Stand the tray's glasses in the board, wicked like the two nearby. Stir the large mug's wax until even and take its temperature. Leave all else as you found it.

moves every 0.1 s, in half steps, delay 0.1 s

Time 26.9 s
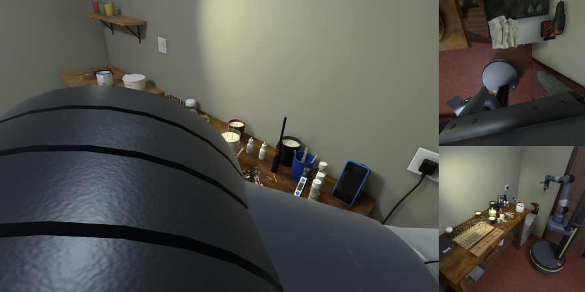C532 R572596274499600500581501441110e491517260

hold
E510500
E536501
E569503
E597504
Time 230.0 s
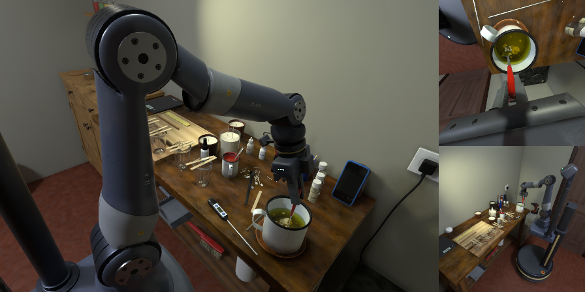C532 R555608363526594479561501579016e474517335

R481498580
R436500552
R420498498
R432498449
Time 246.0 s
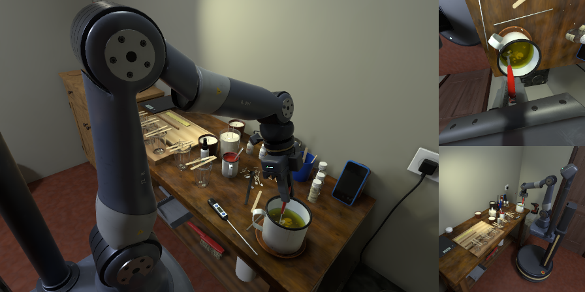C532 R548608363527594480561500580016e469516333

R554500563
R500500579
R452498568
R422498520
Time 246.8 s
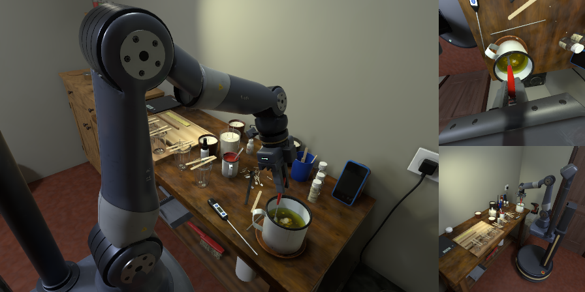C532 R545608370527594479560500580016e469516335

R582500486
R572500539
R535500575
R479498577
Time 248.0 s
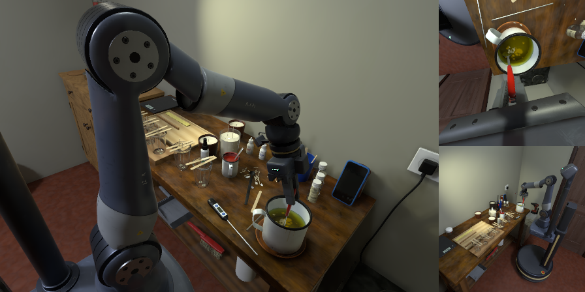C532 R552608362527594479561500579016e471516334

R513500580
R459498568
R424498534
R423498479
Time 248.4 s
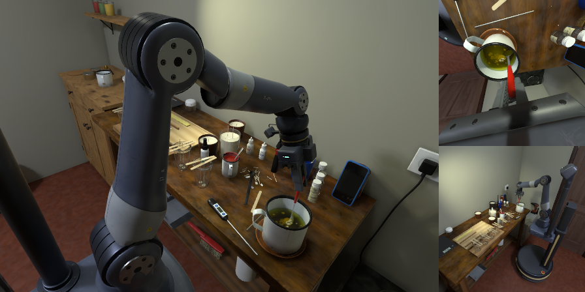C532 R556609376527594478561501579016e478518341

R447500434
R498500417
R547498430
R577500478
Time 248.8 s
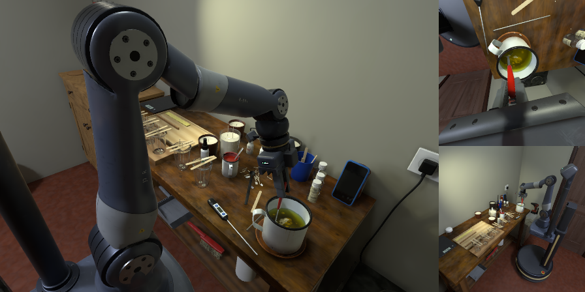C532 R546608366527594479560500580016e468516333

R578500527
R541500569
R493498584
R444498556
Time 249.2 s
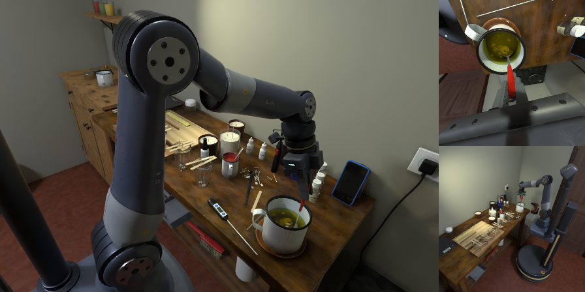C532 R559608369526594479561501579016e479518339

R417498512
R429498458
R465500422
R520500422
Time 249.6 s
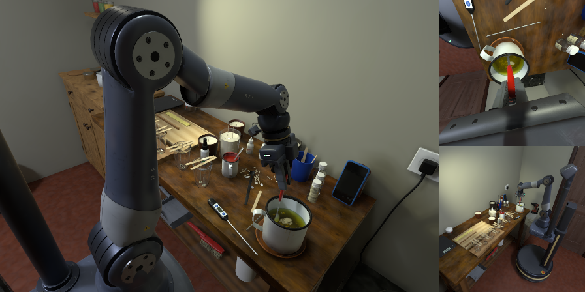C532 R547608375527594479560500580016e471516337

R564500445
R580500497
R567500547
R520498578
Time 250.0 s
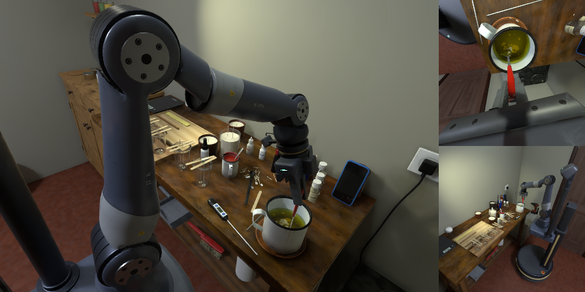C532 R556608363526594479561501579016e474517336

R472498577
R435498536
R424500490
R450500478
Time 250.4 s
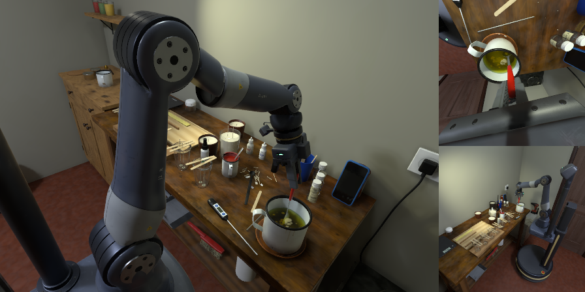C532 R553608377527594478561501580016e476518341

R482500491
R499500498
hold
hold
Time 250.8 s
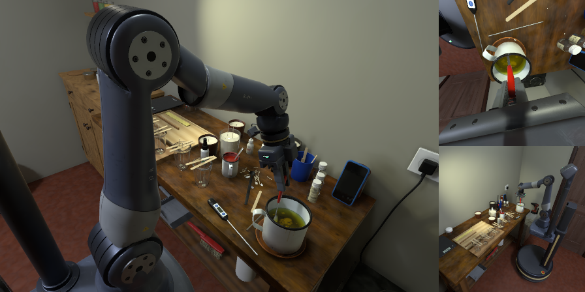C532 R546608374527594479561501580016e472516337

hold
hold
R495500460
R499500426
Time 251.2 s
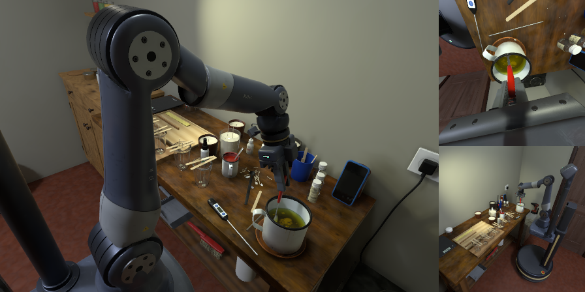C532 R546608374527594479561501579016e472516337

R533498430
R572498467
R578500520
R554500563
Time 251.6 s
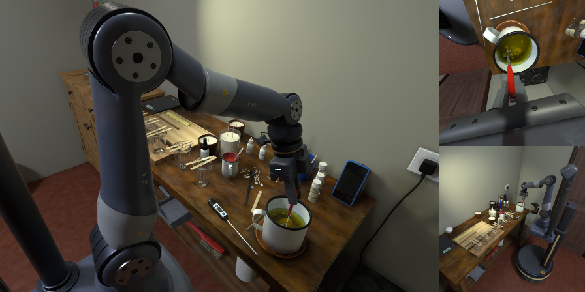C532 R553608362526594479561500580016e472516335

R500500579
R451498566
R422498520
R422500470
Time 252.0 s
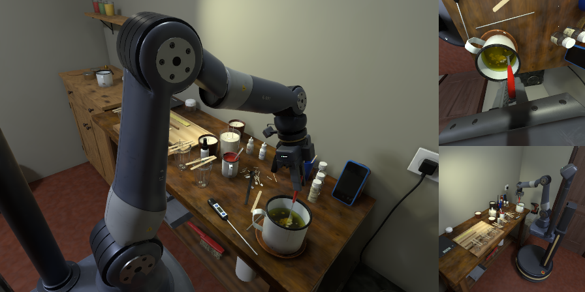C532 R555608377527594478561501580016e478518341

R458500429
R507498416
R555498442
R583500483
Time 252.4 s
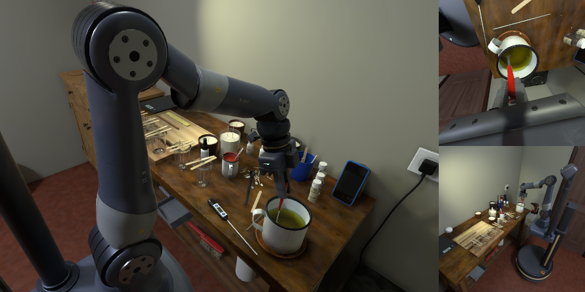C532 R546608365527594479561500580016e468516333

R573500538
R537500574
R479498577
R434498553
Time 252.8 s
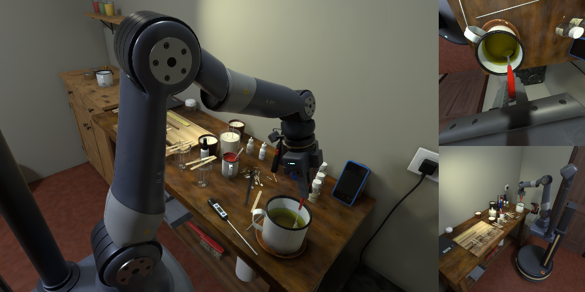C532 R559608371526594479561501579016e479518340

R421498500
R432500449
R476500420
R526500420
